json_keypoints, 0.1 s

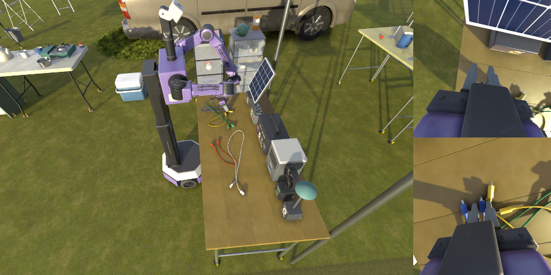R 430 1 20, 38 -7 -92, -15 -99 1, 19. L 566 148 102, 37 -2 -93, -7 -100 0, 25. Base. Camera 119 -1277 1154, 6 66 -75, 99 -15 -4
{"right": {"points": [384.8, 8.4, 130.7, 432.7, 19.6, 19.6, 427.0, -18.6, 20.0]}, "left": {"points": [521.4, 150.5, 212.8, 564.9, 125.5, 101.6, 567.9, 170.2, 101.7]}, "base": [0.0, 0.0, 0.000]}

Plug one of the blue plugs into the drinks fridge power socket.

{"right": {"points": [384.8, 7.8, 139.3, 432.1, 21.1, 28.1, 427.2, -17.3, 28.2]}, "left": {"points": [521.4, 150.5, 212.7, 565.0, 125.5, 101.5, 567.9, 170.2, 101.6]}}
